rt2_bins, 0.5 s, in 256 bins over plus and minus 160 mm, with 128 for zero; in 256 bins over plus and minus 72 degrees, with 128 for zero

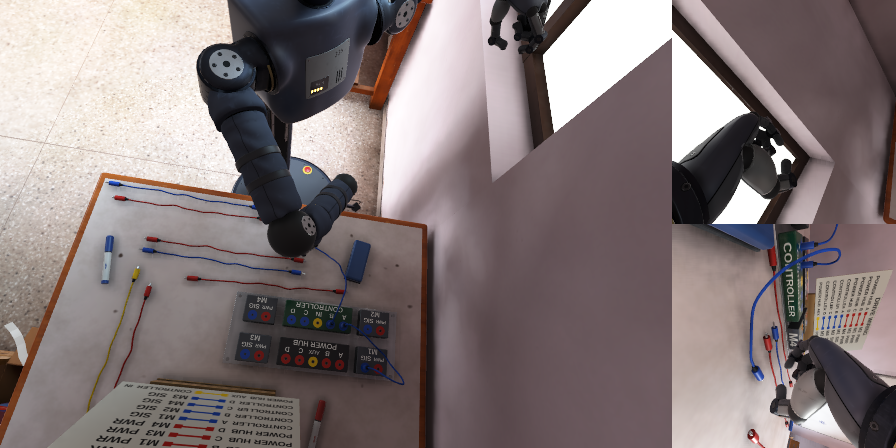R 315 -222 50, -44 -57 -70, 79 -61 0, 15, tips 17 26 106, 17 68 108, 7 44 74, -10 40 66, -22 40 59. L 386 212 587, 50 0 -87, -87 0 -50, 12, tips 17 -28 106, 17 -66 108, 6 -43 74, -10 -40 66, -21 -39 60. Base. Camera 552 -450 1044, -19 34 -92, 62 77 16

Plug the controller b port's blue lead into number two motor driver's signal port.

0 127 128 104 128 128 132 227 128 132 127 127 125 127 128 128 128 128 128 127 128 128 128 128 128 128 128 128 128 223 128 128 128 128 128 128 128 128 128 128 128 128 128 128 128 128 128 128
